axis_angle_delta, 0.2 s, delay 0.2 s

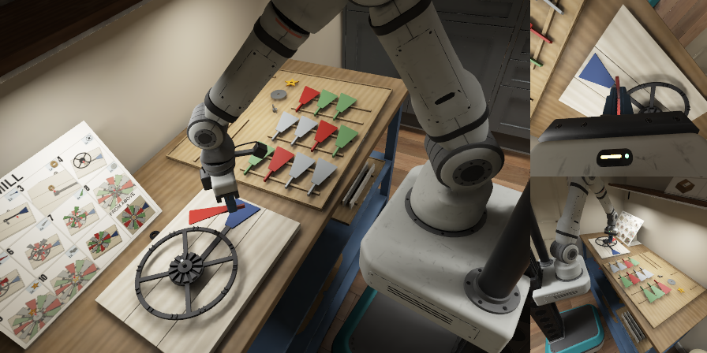R 440 275 116, 0 1 -100, -77 63 1, 5. Base. Camera -30 615 744, 51 -50 -70, -78 -61 -13

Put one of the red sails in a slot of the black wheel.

position: 0.4 7.4 0.0; rotation: 0.01 -0.01 1.00 17.7; gripper: 0.0
